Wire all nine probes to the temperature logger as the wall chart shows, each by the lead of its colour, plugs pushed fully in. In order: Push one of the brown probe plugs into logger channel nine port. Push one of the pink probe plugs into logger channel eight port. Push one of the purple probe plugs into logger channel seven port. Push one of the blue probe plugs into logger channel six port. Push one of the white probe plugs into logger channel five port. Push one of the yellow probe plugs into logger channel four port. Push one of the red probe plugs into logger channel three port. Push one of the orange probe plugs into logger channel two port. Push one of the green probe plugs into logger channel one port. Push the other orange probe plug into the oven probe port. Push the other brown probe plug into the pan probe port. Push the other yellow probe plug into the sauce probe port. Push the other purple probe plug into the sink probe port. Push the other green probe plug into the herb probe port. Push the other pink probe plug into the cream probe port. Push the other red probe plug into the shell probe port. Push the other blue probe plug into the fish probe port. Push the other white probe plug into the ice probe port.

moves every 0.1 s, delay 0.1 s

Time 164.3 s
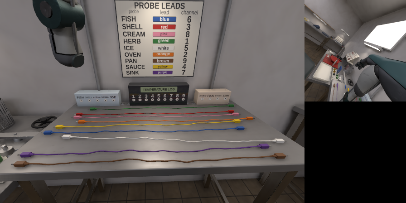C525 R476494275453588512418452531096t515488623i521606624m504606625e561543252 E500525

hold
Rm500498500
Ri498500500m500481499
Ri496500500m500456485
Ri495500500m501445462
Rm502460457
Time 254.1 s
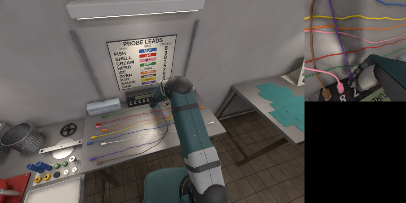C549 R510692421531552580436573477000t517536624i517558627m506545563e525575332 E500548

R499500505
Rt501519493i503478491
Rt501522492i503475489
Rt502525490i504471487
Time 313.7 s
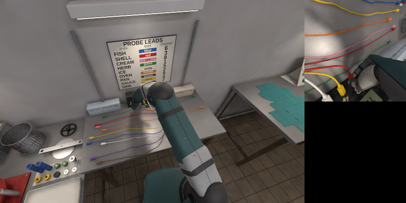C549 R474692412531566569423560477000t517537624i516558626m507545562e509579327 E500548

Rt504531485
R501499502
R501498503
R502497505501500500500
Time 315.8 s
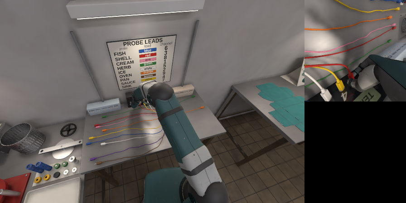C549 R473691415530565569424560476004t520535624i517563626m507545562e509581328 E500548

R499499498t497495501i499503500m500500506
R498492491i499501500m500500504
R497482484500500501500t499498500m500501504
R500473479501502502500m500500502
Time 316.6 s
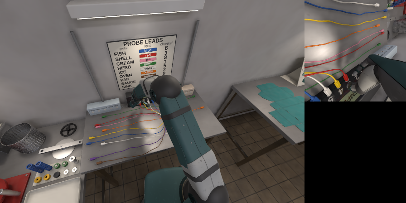C549 R474678405530566569420557481013t516527625i515567625m507544572e513564318 E500548

R546492499500516506500
R550499505501517506500
R552501506501518506500
R552501506501517506500
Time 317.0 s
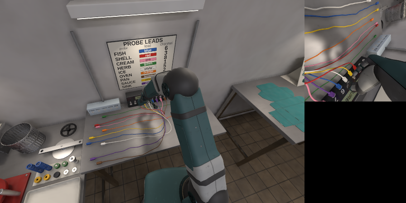C549 R494671401539569561412548503013t516527624i515567625m507544574e522556314 E500548

R552502506501517505500
R551502506502517505500
R551501506502517505500
R552501505502517505500
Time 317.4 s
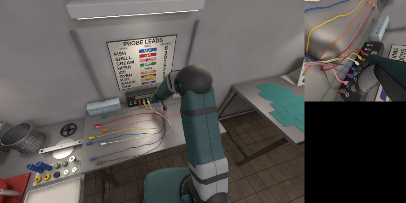C549 R516672403548571551412540527013t516527624i515567625m507544574e531554315 E500548

R552502505503517505500
R551502506503517505500
R551502506503517505500
R552501506503516505500
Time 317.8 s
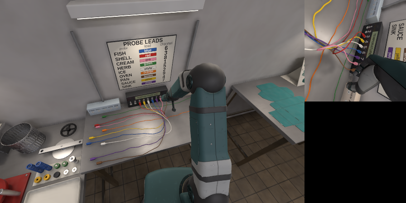C549 R538673405554574540419531551013t516527624i515567625m507544574e540554317 E500548

R553501505503516505500
R552501505504517505500
R553502505504517505500
R554502505504516505500
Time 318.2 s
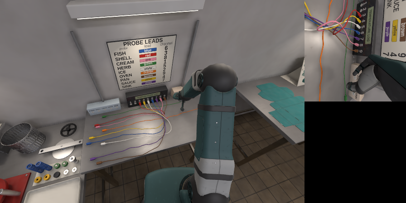C549 R557673407556577531431523568013t516527624i515567625m507544574e548556319 E500548

R554502505505516505500
R553505504505516505500
R552508504505516505500
R547515504505514505500
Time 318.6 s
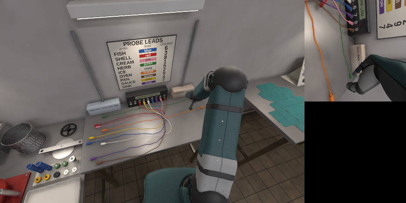C549 R580675410556580522449513585013t516527624i515567625m507544574e558559321 E500548

R540520503505512504500
R532520502504509503500
R524517502503507502500
R517513501502504501500
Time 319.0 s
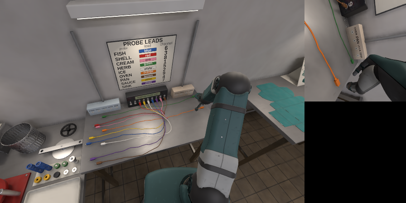C549 R600683411554583515468503595013t516527624i515567625m507544574e567567325 E500548

R511509500501502500500
R506505500
hold
hold
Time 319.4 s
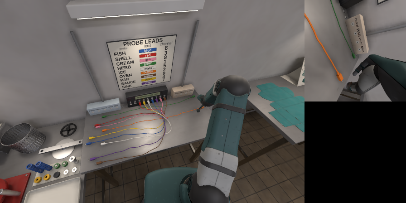C549 R606687412553583514472501596013t516527624i515567625m507544574e570571327 E500548

hold
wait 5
R500510501499500501500
R500520502
R500524502
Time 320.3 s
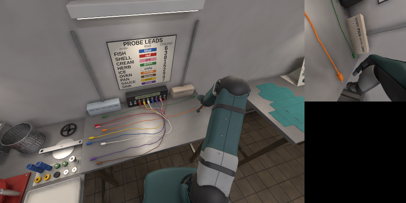C549 R606689412553583514472502596013t516527624i515567625m507544574e570572328 E500548

R500523501500500501500
R500518500
R500513500500500500500
R499508500
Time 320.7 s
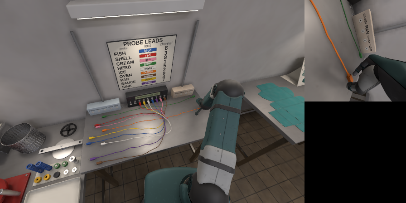C549 R606698413553584513473502596013t516527624i515567625m507544574e572579331 E500548

hold
hold
Rt500505500i500496500
hold
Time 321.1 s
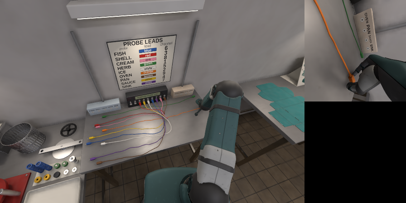C549 R606700413553584514473502596013t515527624i515566625m507544574e572581332 E500548

Rt500505500i500496500
R500503499t500505500i501495500
Rt500505500i501494500
Rt500505500i501493500
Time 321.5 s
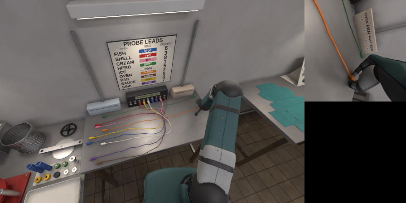C549 R606700413553584514473501596006t515533625i515565626m507544574e572581332 E500548

Rt500505500i501492500
Rt500505500i501491499
Rt500501499i501493498
Rt501513495i503482494m500500499
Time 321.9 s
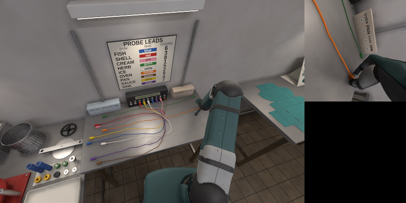C549 R606699413553584514473501596001t515537625i515562627m507544574e572580332 E500548

Rt503525489i506471487m500500497
Rt504533484i507465482
Rt504531484m500500497
Rt504531484i507465482m500500497
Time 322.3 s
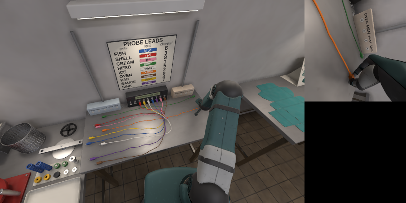C549 R606699413553584514473501596000t515539624i515560626m507544571e572581332 E500548

Rm500500497
Rm500500497
hold
R501502498m500500497
R500493498
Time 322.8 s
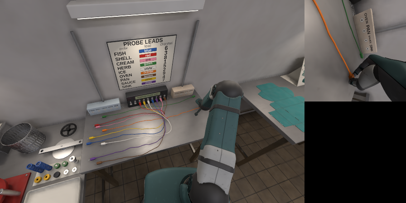C549 R606699413553584514473501596000t515539624i515560626m507544567e572581332 E500548

R498482498m500500497
R490472499498497499500t504528487i506468484m500500497
R481468498497494498500t503521491i505474489
R472467496496491497500t502514495i503481493m500501498
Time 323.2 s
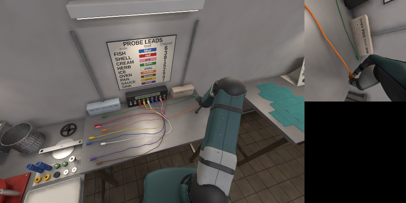C549 R603691412553584514469504595000t515539624i516560626m507544563e570575329 E500548

R466465496496489496500t502515494i504480492
R463465495495488496500t502519492i504477490
R460466495495487496500t503523490i505474488
R458470495495486496500t504527488i502472486
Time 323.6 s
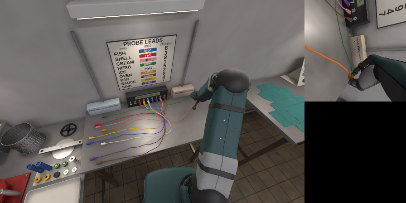C549 R588675410556581518454512588000t514538624i521559626m507545562e561562322 E500548

R456474494495486496500t507529486i501470484
R452479493495485495500t508532484i506467483
R450484493495484495500t509533484
R449489493496484495500
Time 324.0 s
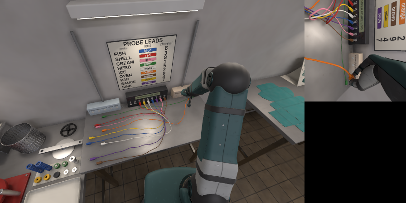C549 R568665407557578525437522575000t513538624i516559626m507545562e552553315 E500548

R448494493496484495500
R447499492496483495500
R447502492496483496500
R446504491497484496500
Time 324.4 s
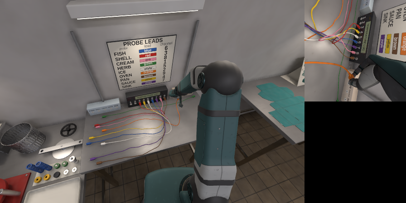C549 R549662405556576534424530558000t515538624i516559626m507545562e544549311 E500548

R447505491497483496500
R447505491497483495500
R447505492498483495500
R448505492498483496500t506530486i505470486
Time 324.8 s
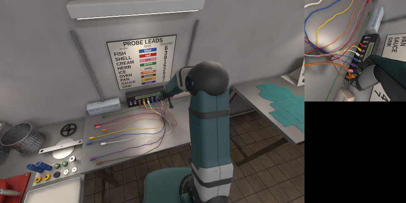C549 R524664401550573546414539533000t515538624i516559626m507545562e536549310 E500548

R448505491498484496500t506532483i506467483
R448507491498483495500
R448511491498483495500t506532484
R450517493498484495500
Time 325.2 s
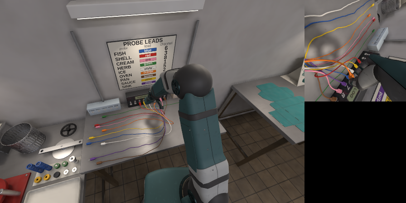C549 R501667397543571556412547508000t517538624i516559626m507545562e527551311 E500548

R453524494499485495500
R457529496499485495500
R460533497499486495500
R464534501499488496500
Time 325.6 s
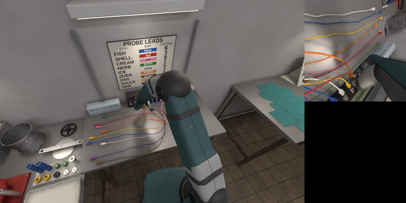C549 R482678396534569564416553487000t519538624i516559626m507545562e516559315 E500548

R468531506500490497500t502531484
R476522514500494498500
R485513520
R491506519
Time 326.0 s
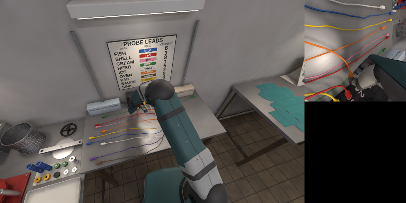C549 R470690400530568567421557477000t519539624i516559626m507545562e508572321 E500548

R494503514
R497502508t500528487i506469485
Rt499521491i505475490
R500499500t497514495i503483494
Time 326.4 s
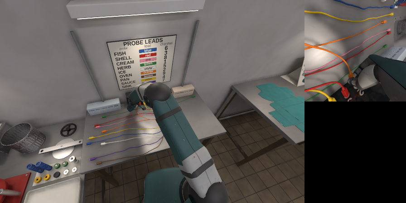C549 R468692406530568567421557477000t519538624i516559626m507545562e506577325 E500548

hold
Ri503482493
hold
hold
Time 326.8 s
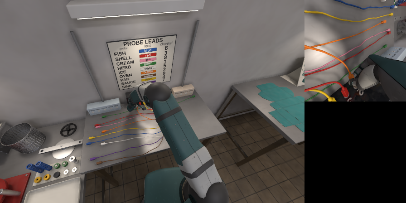C549 R468692406530568567421557477000t515537624i515559626m507545562e506577324 E500548

hold
hold
R498500503t502516494i503483494
R496500505499500499500
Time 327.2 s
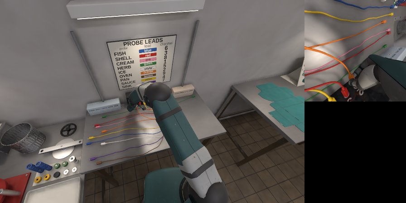C549 R467691406530568567421557477000t515537624i516559626m507545562e506577324 E500548

R496500505
R498500505
R499500504
R499499505
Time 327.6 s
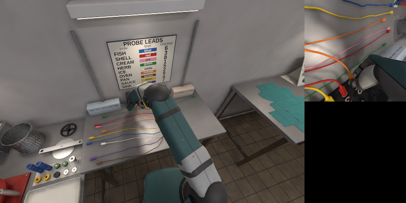C549 R466692408530569566421557476000t515537624i516559626m507545562e505579325 E500548

R499500505
R499500505
Rt501519493i503479492m500500501
R499500503t501522491i504476490
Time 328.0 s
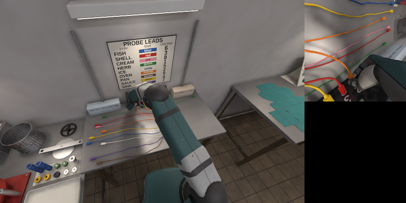C549 R466691410530569566422557476000t516537624i516559626m507545562e505581326 E500548

Rt502525489i505473488
R500500502t503528487i506470486
Rt503531485i506468484
Rt503532484i506466483
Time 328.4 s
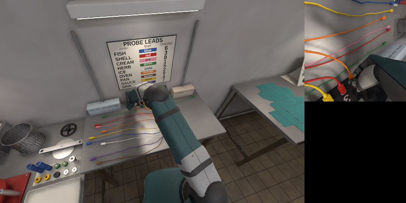C549 R465691410530569566421557476000t516538624i516559626m507545563e505581326 E500548

R501499503
R501499505
R501499507
R501498508501500500500
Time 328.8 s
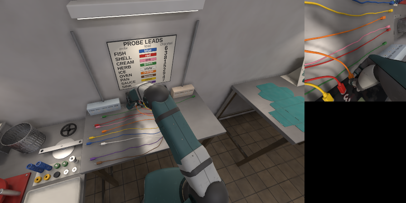C549 R465691411530569566422558476000t516538624i516559626m507545563e505581327 E500548

R501498509
R500498511501500500500
R500498512
R500499511i506465481
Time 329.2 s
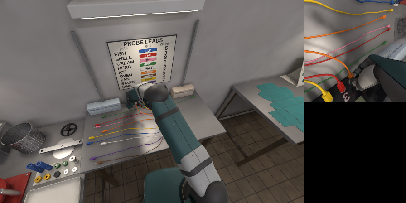C549 R465691412530568566422558476000t517539624i516560626m507545563e505582327 E500548

R501498509
hold
hold
hold
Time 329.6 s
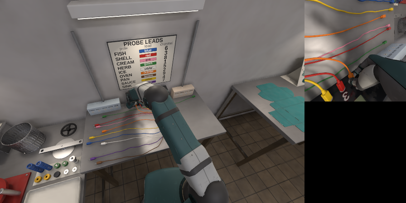C549 R465691413531569566422558476000t517539624i517560626m507545563e505583328 E500548

hold
hold
hold
R501499504t502526488i505469485
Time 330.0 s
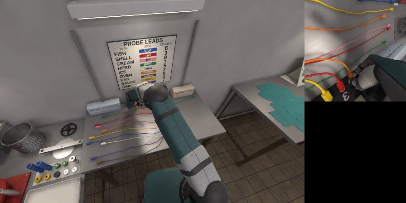C549 R465691413531569566422558476000t518539624i517560626m507545563e505583328 E500548

R500500501501499500500t500511496i501486496
R501500501t500499500i500501500
Rt500498500i500503500
R500500501t500496500i500504500
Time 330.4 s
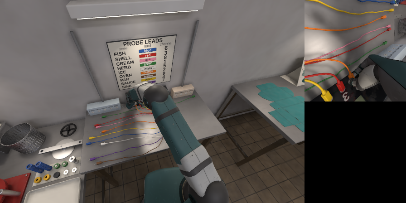C549 R465691412530568567423558475001t517538624i516562627m507545563e505582327 E500548

Rt499492500i499504499m500498503
Rm500499503
Rt499495500i500500499m500499507
R500498499m499500505
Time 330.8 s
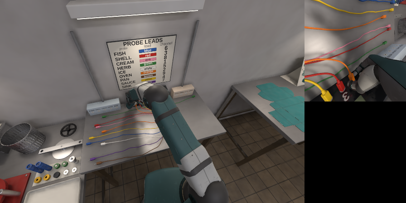C549 R465691412530568567422558475009t516531624i515566626m507544566e505582327 E500548

R498491492501500501500i500499500
R497482484501499501500t499499501m500500502
R501473479502500502500m500500502
R507466477503503504500m500500502
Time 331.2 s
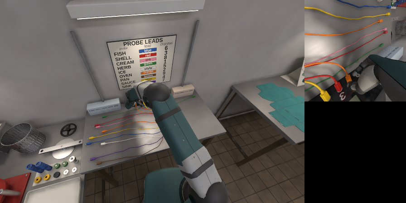C549 R464686407528568568422557476011t516529624i515566626m506544571e505577324 E500548

R517465478504507506500m500500502
R528469483504510507500m500500502
R539481496504512507500m500500502
R547494508504514507500
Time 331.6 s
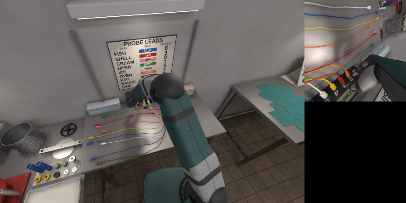C549 R473671399529566569414550488011t515529625i515566626m506543573e512561315 E500548

R551501514504515506500
R552501516504515506500
R552501515505515506500
R552502515505515506500
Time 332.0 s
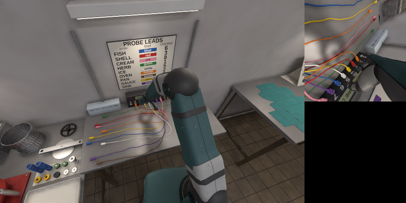C549 R495671405538565565410541512011t515529625i515566626m506543574e521557315 E500548

R553502516505515505500
R553502516505514505500
R552502515506514505500
R553502515506515506500
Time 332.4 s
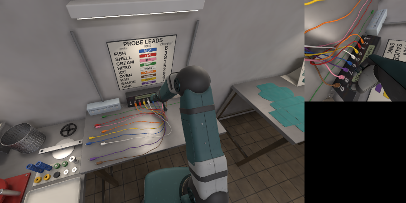C549 R518672412547564561412532534011t515529625i515566626m506543574e530557319 E500548

R553502515506514505500
R552502515506514505500
R552502515507514505500
R552502515507513505500
